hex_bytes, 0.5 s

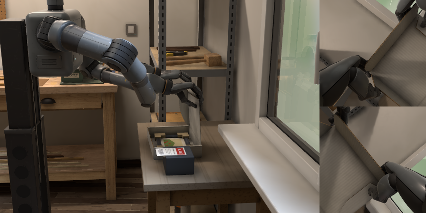R 154 470 1707, 61 79 -4, 76 -57 31, 4, tips 15 36 122, 25 59 123, 6 54 124, -13 55 121. L 114 465 1929, 59 78 19, -81 58 10, 41, tips 16 -18 123, 26 -75 125, 6 -75 125, -15 -75 121. Base. Camera 699, 0 27 96, 100 0 0

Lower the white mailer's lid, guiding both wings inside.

7FB7FB7FE800800800FFF8008008008008008008007EF8088027DE7EB8BE7DE7C880580E81CC747EB7E48037FD8127FE80084E80080483C801800800800
